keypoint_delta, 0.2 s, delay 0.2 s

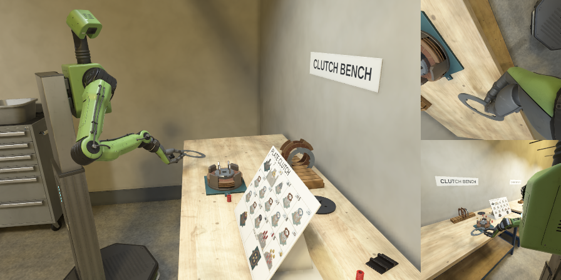R -169 533 1404, 83 5 55, -5 100 -2, 0, tips 15 41 124, 22 54 125, 7 54 125, -11 43 56. Base. Camera 646, -2 32 95, 100 5 0

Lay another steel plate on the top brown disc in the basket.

R540467486519506466518506465t504530485i497485493m499488493r500500500 B500500500
